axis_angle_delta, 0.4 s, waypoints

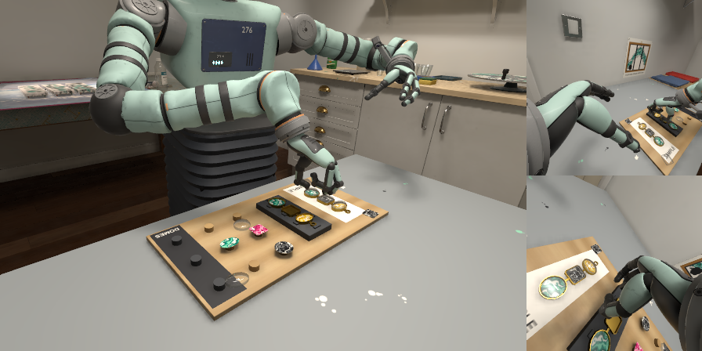R 547 -37 50, -1 0 -100, 92 40 -1, 15, tips 14 20 90, 14 58 91, 5 36 62. L 480 199 205, 3 -80 -61, -99 5 -13, 81, tips 13 10 103, 18 -89 104, 3 -89 105. Camera 945 -399 316, -78 48 -40, 51 86 4

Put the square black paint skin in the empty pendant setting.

right position: 6.1 9.1 -0.5; rotation: -0.02 -0.03 -1.00 9.7; gripper: 1.6; thumb: 0.0 0.0 0.0; index: 0.0 0.3 0.1; middle: 0.0 0.0 0.1
left position: 0.0 0.1 0.0
